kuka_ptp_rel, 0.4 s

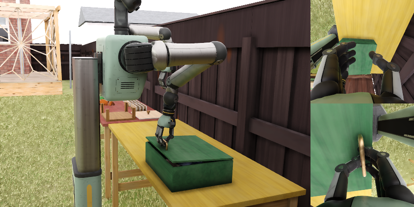R joints 96 -2 -121 118 -55 -1 26, 277 26 171, -14 0 -99, -99 1 14, 0, tips 0 -2 143, 23 -2 143, 0 10 147, -23 -3 143. L joints 145 60 -132 128 -80 23 -29, 418 322 425, 3 0 -100, 100 0 3, 32, tips 0 26 145, 23 -24 147, 0 -24 146, -23 -24 146. Torso joints 911. Base. Camera -236 -1306 634, 32 93 -18, 94 -33 1

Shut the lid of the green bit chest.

R: PTP_REL {A1 -0.59, A2 -0.24, A3 -0.57, A4 -0.49, A5 0.34, A6 -0.49, A7 -0.33}
R: GRIP(0.6)
L: PTP_REL {A1 -0.27, A2 0.59, A3 -0.56, A4 -0.95, A5 -0.71, A6 -0.07, A7 -1.69}
L: GRIP(32.0)
